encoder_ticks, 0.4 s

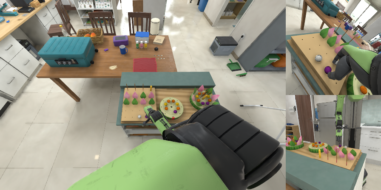R joints -18 7 97 -42 11, 371 -210 91, 0 0 -100, 99 -12 0, 21, tips 15 22 124, 15 73 126, 6 43 73, -10 41 66. Torso joints 936. Base. Head -28 58. Camera 111 -33 896, 47 -25 -85, -47 -88 0
1840,2131,3154,1565,2175,21,15,22,124,15,73,126,6,43,73,-10,41,66,936,0,0,2048,1728,2707

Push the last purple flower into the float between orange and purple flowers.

1853,2126,3107,1601,2170,25,15,19,124,15,75,126,6,43,74,-10,41,65,936,0,0,2048,1729,2707
